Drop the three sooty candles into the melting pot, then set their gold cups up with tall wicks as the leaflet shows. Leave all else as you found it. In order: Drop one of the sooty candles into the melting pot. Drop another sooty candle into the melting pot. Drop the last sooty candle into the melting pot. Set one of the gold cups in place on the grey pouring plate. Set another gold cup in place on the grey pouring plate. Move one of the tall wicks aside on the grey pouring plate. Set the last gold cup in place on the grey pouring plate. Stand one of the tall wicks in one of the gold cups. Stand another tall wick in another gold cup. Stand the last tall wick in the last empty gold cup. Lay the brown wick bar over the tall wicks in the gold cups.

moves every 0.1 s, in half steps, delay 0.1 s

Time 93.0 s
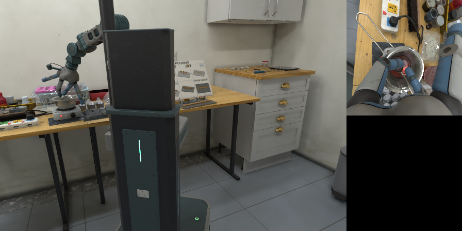C518 R346560548452587509518500598010t500485658i623500639m500515657r377500639e437478511

R515464510500516500500e516498476
R530446517500526500500
R545440527500534498500
R564448534502536498500
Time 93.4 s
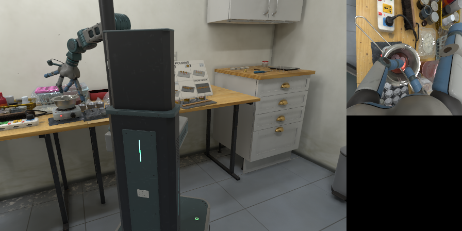C518 R349554551453587515529500596010t500485658i624500638m500515657r376500638e441478507

R582462536502536498500
R595478539501532496500
R603492540501528496500
R605500542501528494500
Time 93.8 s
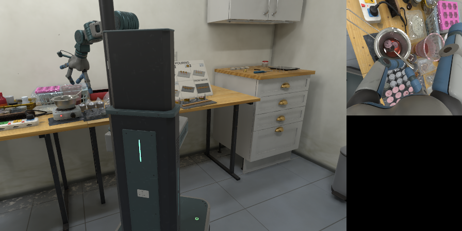C518 R366545558459587526552499586010t500485658i624500638m500515657r376500638e451478500

R605500540499526494500
R605502540499526494500
R607502540499526496500
R606504538499526496500e515514468
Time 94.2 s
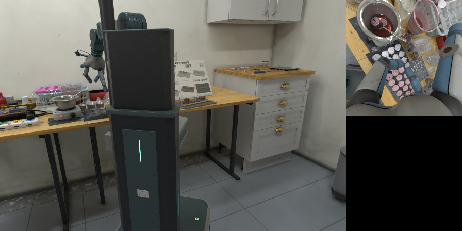C518 R388545567467588533567497574010t500485658i624500638m500515657r376500638e460480494

R605506540499526494500t500501500m500499500
R603506540499528494500
R605508540497528495500
R605508540497526495500
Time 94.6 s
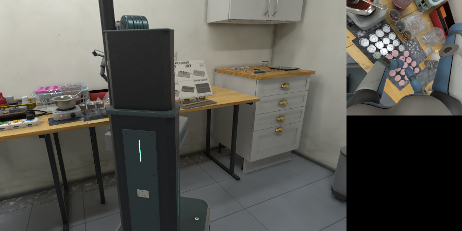C518 R410546575476589538580496560009t500486658i624500638m500514657r376500638e462483488

R605510540497526495500
R603512540495528495500
R603514540495528495500
R603516542495528495500
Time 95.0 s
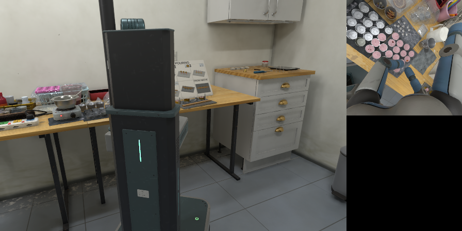C518 R432548583485591540590495544009t500486658i624500638m500514657r376500638e460486488

R603516542495528495500
R601518539492528497500
R601520539492528497500
R601524539492528497500
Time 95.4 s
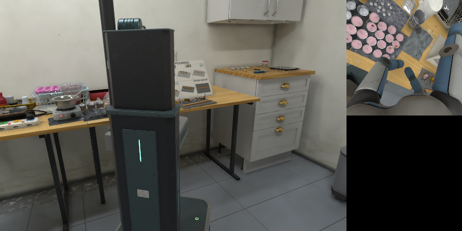C518 R454551591495593537597495525009t500486658i624500638m500514657r376500638e457485495

R601524539492528497500
R601528539490528497500
R599532539490528499500
R595542539490526501500
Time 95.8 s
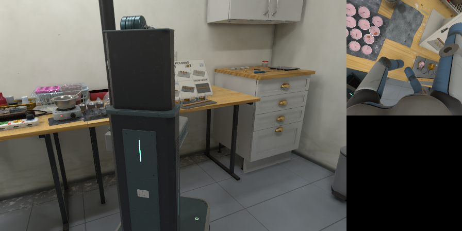C518 R476557599504595531600494506009t500486658i624500638m500514657r376500638e459480510

R592552536491524503500
R584562535491522507500
R576564532491520509500
R559554523493516507500
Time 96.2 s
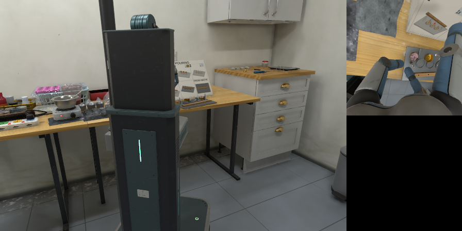C518 R495568607506597522599497488009t500486658i624500638m500514657r376500638e468477530

R540538516495510503500
R519520507
R506508503500502500500
hold
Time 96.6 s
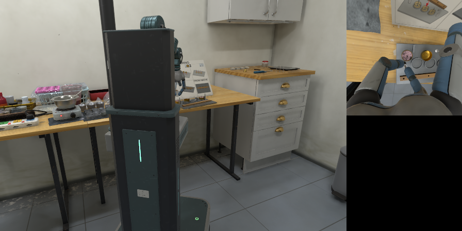C518 R505576610504598517598500480009t500486658i624500638m500514657r376500638e476478541

hold
hold
hold
hold
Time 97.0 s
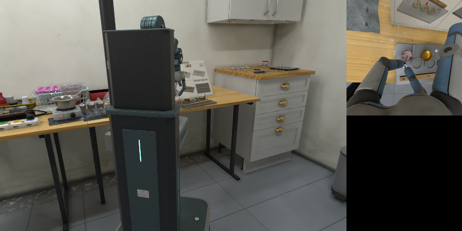C518 R505577610504598517598500480009t500486658i624500638m500514657r376500638e476478541

R498498500
hold
hold
hold
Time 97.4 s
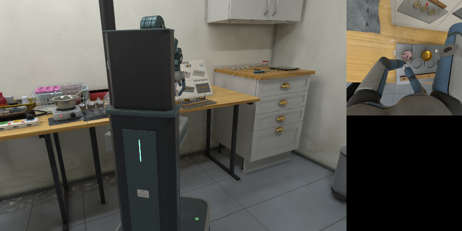C518 R504576610504598517598500480009t500486658i624500638m500514657r376500638e476478541

R502510512
R504522525
R506532527
R505534519
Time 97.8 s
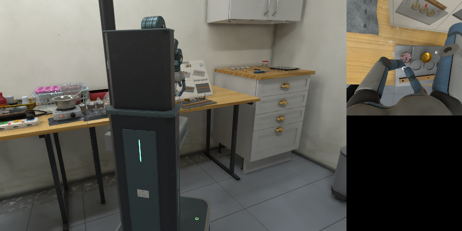C518 R505578613504598517598500480009t500486658i624500638m500514657r376500638e477478544

R504532511
R501528506
R500518502
hold
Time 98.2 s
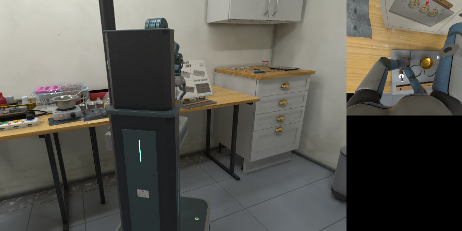C518 R505585616504598517598500480009t500486658i624500638m500514657r376500638e480480550

hold
Rt500505500m500496500
hold
Rt500505500m500495500
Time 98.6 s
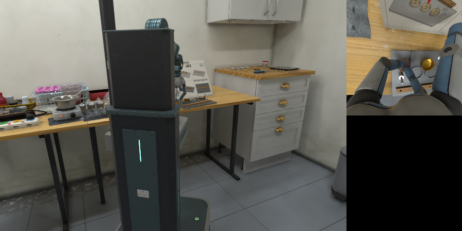C518 R505586616504598517598500480007t500487658i624500638m500513657r376500638e480480551

Rt500505500m500495500
Rt500501500m500499500
Rt500501498i499500501m500498498r501500501
Rt500501498i498500502r502500502
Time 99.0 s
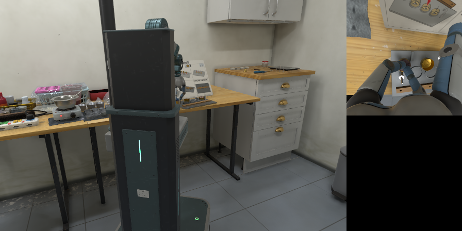C518 R505586616504598517598500480000t500492658i624500638m500510658r376500638e480480550

hold
Ri498500502r502500502
hold
R500490500
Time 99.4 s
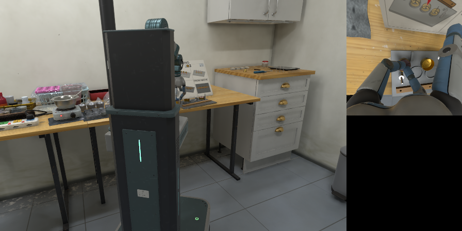C518 R505586616504598517598500480000t500492657i622500640m500510657r378500640e480480551

R500474500
R500462500
R500460500
R500470500
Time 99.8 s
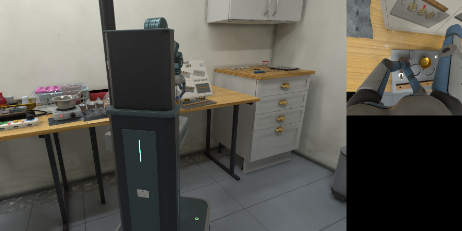C518 R505581616504598517598500480000t500492657i621500641m500510657r379500641e479479548

hold
hold
R500500502
hold
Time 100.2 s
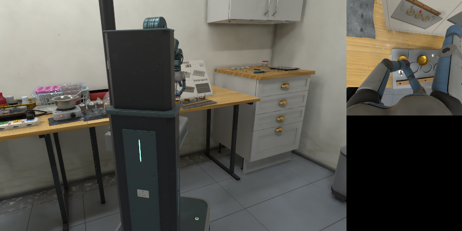C518 R505578616504598517598500480000t500492657i621500641m500510657r379500641e478479546

R498496500500498500500
R485482492504494501500
R468464485506490499500
R447446476509484495500
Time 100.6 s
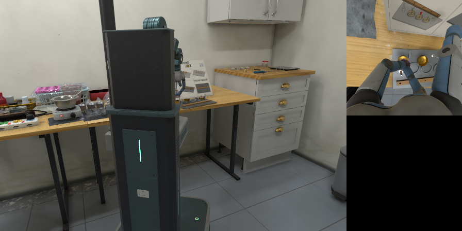C518 R504576616504598518598500481000t500492657i621500641m500510657r379500641e477478544

R430434469511478496500e442496414
R418432464512474498500
R413440461510470499500
R409454460510468501500
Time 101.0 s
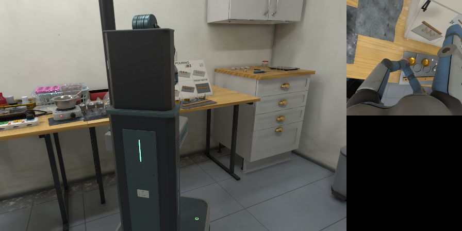C518 R490563610503596527600498496000t500492657i621500641m500510657r379500641e466478527

R405464460508468503500
R401470457508468503500
R399474457508466503500
R397478456507466505500
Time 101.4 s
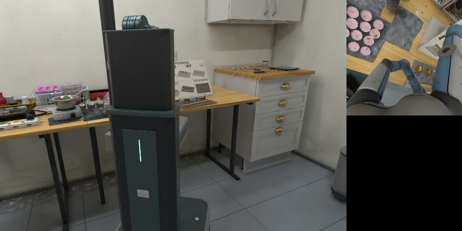C518 R470555601495594534598498519000t500492657i621500641m500510657r379500641e459481510

R399480459505466505500
R399482459505466505500
R397482458505466505500
R397484458503466505500
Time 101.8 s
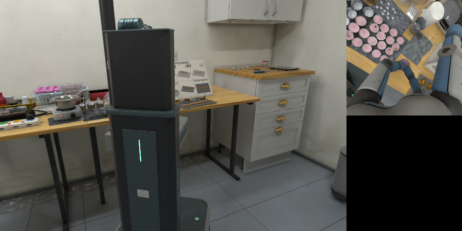C518 R449550593484592536591499542000t500492657i621500641m500510657r379500641e457485498

R397486458503468505500
R397488458503468505500
R397488458503468505500e508494489
R397490458503468505500
